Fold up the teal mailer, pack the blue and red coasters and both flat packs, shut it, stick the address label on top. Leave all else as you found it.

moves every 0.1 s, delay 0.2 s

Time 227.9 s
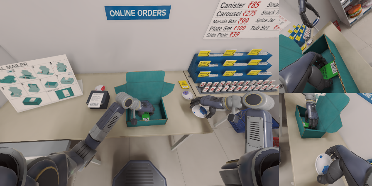C550 R584624320499600501428498569077t514503624i520595626m504596625r488591621l473592608e599614238 L509646327499599511402502479050t515487624i521423625m504421625r487423621l473426609e436625266 E500550

R473495498500483500500 L497453499t500502500i500495500m500497500r500495500l500492500
R469496500500483500500 L487460498499499500500t500507500i500491500m500492500r500490500l500492499
R466497501500483500500e505494519 L476471496498499500500t500513500i500486500m500487500r500486500l500488496
R464497502500483500500e504493521 L463484495497499499500t501516499i500482499m500482500r500482500l500485494
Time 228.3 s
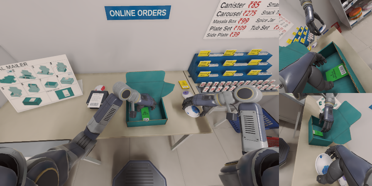C550 R572622319499600501412499548077t515503624i521595625m504596625r488591621l473592608e601611244 L508628327499599510402501479065t515494624i521414626m504413625r487414621l473414610e435621275 E500550

R464498503500483501500e501494524 L452494494497498499500t500512499l499488494
R463498503500484501500e499495526 L449498493496498499500r500494500
R460498504501487500500e497495527 L449498493496499499500
R456500506501491500500e493496527 L449497494496499500500
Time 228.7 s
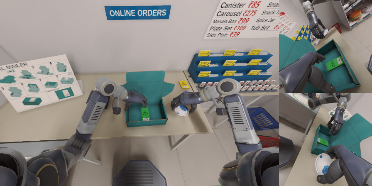C550 R559621320498600500403499526077t515503624i521595625m504596625r488591621l473592608e602609253 L493622325500600507403502477096t515509624i521396625m504396625r487396621l473400605e431621273 E500550

R453501508500495500500e489497528 L449498494496498500500
R451501508500497500500e487497530 L449500498497497500500e485500489
R450501508500497501500e485497530 L449500502499495500500e477496490
R451504507500498501500e483497528 L449500505500493500500e470492489
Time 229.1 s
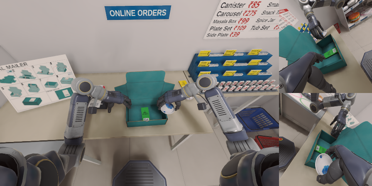C550 R537621324499600500401499510077t515503624i521595625m504596625r488591621l473592608e600607266 L468621322502600501404502474096t515511623i521395625m504395625r487394621l473400604e426623266 E500550

R453508505501498500500 L451501508500492500500e466488490
R459516502 L458500518500492501500e465483498
R467525500 L465498529500492501500e472480509
R483536499t499513500r500498501 L472497537500491500500e482480518
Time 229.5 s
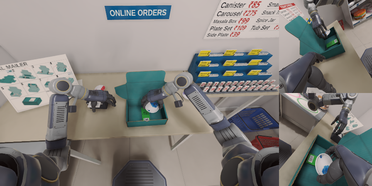C550 R515624327499600500400499507077t515503624i521595625m504596625r488591621l473592608e593605278 L446621326502600500407502463096t515511623i521395625m504395625r487394621l473400604e414619261 E500550

R496542499 L477497542500491500500
R501533499 L482497545500490501500
R502519499 L486498547501490501500
R501508499 L488498548501490500500
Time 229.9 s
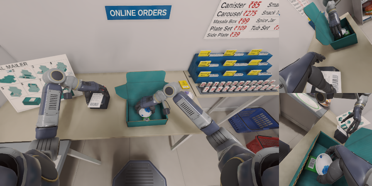C550 R509641327499600500400499507077t515503624i521595625m504596625r487591622l473592608e587611276 L434620343502600500413501451096t515511623i521395625m504395625r487394621l473400604e404611267 E500550

L488499549501489500500
L487500548501490501500
L485502546501491501500
L482506544501493500500
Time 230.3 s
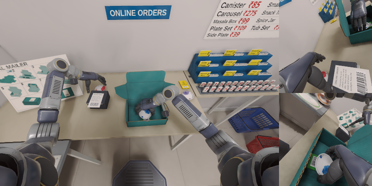C550 R509644327498600500400498507077t515503624i521595625m504596625r487591622l473592608e586613274 L427620365502600500422501438096t515511623i521395625m504395625r487394621l473400604e404602280 E500550

L480512539501495500500
L487527523501497501500
L497539507
L502529499
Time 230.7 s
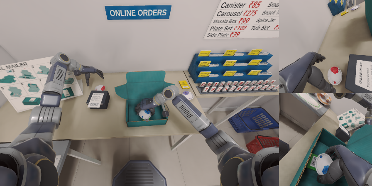C550 R509644327498600500400498507077t515503624i521595625m504596625r487591622l473592608e586613273 L419624383502600500428501430096t515511623i521395625m504395625r487394621l473400604e406590292 E500550

L502510498
hold
hold
hold
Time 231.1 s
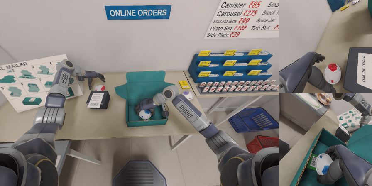C550 R509644327498600500400498507077t515503624i521595625m504596625r487591622l473592608e586613273 L419634384501600501428501430096t515511623i521395625m504395625r487394621l473400604e409593293 E500550

hold
L502498498
hold
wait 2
Rt499506500i499497500m501498500r501499500 L501512500501500499500
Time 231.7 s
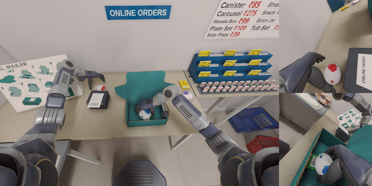C550 R509644327498600500400498507077t515503624i521595625m504596625r487591622l473592608e586613274 L419634384501600501428501430096t515511623i521395625m504395625r487394621l473400604e409593292 E500550

Rt500501500i500499500m500499500r500500501 L501524501
Rt500499500i500502500m500502500r500502500l500502500 L501525501
R501497499t500498500i500503500m500503500r500503500l500503499 L501520500
R501484498t500497500i500504500m500504500r500504500l500503499 L501515498
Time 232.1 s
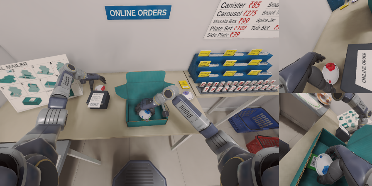C550 R509644327498600500400498507079t515502624i521596625m504596625r487592622l473593608e586613274 L419641384502600501428502430096t515511623i521395625m504395625r487394621l473400604e410594292 E500550

R501469498t500490500i500503501m500507500r500509500l500508496 L501511498t500492501i500504501m500504500r500505500l500505502
R501458498t500489499i500507499m500507500r500509500l499510495 L500505499t500491501i500505501m500505500
R505454498t500496500i500501500m500501500r500504499l499505498e508480520 Lt500493501i500506501m500505500r500505500l500506503
R520467499500501500500t500496499i500503499m500502500r500505499l499505497e514486505 Lt500494500i500505500m500505500r500505500l499506502
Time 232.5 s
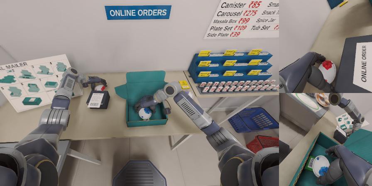C550 R509637327499600500400499507089t515497624i521601625m504601625r487598622l473597606e587611276 L419647384502600501428502430096t515509624i521397625m504396625r487395621l473402605e412596292 E500550

R538484500501503500500e518496487 Lt500495500m500505500r500506500l499505501
R549493500501504500500l500502499 Lt500495500i500503499m500505500r500506500l500506501
R552497500501504500500 Lt500494500i500504500m500505500r500506500l500505500
R552498500502503500500 Lt500498500i499500500m501500500r500505500l500503500
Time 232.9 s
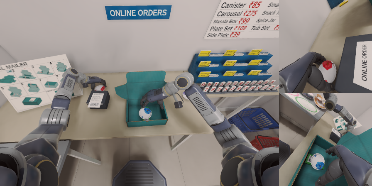C550 R521622327499600502401499510096t515489623i521605624m504606625r487606622l472605602e593606277 L419648384502600501428502430082t515500624i521404626m504404625r487404621l473413609e412595293 E500550

R552498500502504500500 Lt500493501i500502501m500501500l499493499
R551498501501505499500e514497479 Lt500488501i500505501m500502500
R550499503501507499500e514495482 Lt500485501i500508501m500505500
R547500507501512499500 Lt500487500
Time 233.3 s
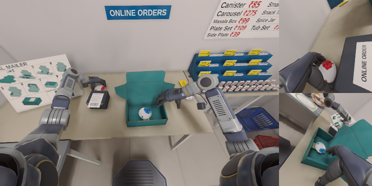C550 R544621327498600505401497516096t515488623i521606624m504606625r487606621l472605602e599608265 L419648384502600501428502430080t515499624i521404626m504404625r487409621l472411609e412596293 E500550

R545501511500516499500
R543501513500517500500 Lt501487500
R541501515500518500500
R533501524500518499500
